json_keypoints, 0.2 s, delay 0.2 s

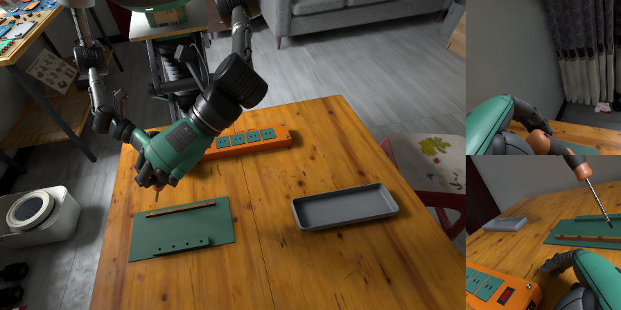R 475 0 730, -19 80 -56, 97 23 0, 89, tips 15 -5 124, 24 99 126, 6 99 125, -10 40 66, -21 39 60. L 679 8 893, -18 -41 -89, -63 74 -22, 24, tips 16 -27 124, 23 -66 125, 7 -67 126, -10 -42 56, -22 -42 52. Base. Camera 961 143 1237, -64 0 -77, 13 99 -10
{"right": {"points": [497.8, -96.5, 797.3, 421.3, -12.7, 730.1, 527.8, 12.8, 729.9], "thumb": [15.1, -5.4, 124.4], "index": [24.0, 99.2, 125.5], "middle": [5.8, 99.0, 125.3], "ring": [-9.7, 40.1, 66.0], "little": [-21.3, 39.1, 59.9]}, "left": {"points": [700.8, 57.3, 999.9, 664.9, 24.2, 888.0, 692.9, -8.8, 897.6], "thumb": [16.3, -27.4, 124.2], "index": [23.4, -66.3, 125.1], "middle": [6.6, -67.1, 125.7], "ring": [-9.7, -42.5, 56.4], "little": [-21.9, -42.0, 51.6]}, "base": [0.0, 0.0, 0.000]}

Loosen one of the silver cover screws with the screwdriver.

{"right": {"points": [497.4, -96.2, 797.2, 421.0, -12.4, 729.9, 527.5, 13.1, 729.8], "thumb": [15.2, -5.7, 124.4], "index": [24.2, 99.0, 125.3], "middle": [5.8, 99.1, 125.3], "ring": [-9.5, 40.1, 66.4], "little": [-20.9, 38.4, 59.8]}, "left": {"points": [613.4, 19.5, 1048.3, 602.1, 17.9, 928.0, 606.9, -10.8, 931.5], "thumb": [17.3, -54.3, 114.2], "index": [21.6, -53.6, 120.9], "middle": [5.8, -50.5, 118.9], "ring": [-10.6, -43.4, 55.5], "little": [-21.9, -42.0, 50.6]}, "base": [-0.1, -0.1, 0.000]}
